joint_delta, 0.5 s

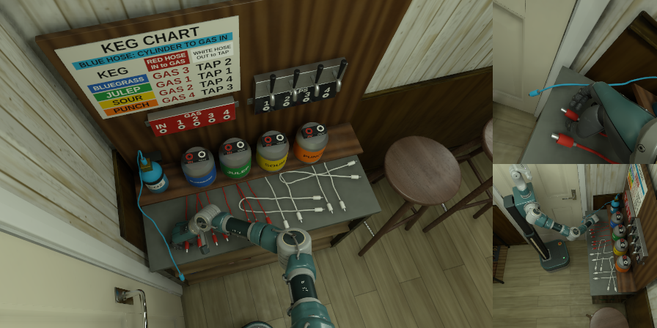R joints 51 26 -79 62 -83 42 132, 556 -21 775, -12 6 -99, 39 92 1, 26, tips 15 26 124, 24 67 125, 6 66 124, -10 40 66, -22 39 59. Torso joints 788. Base. Camera 215 -93 2057, 37 -21 -91, -49 -87 0

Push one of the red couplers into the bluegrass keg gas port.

R498496499489500499494474t502521493i499491498m499491497r500500497l501500498 B500500500
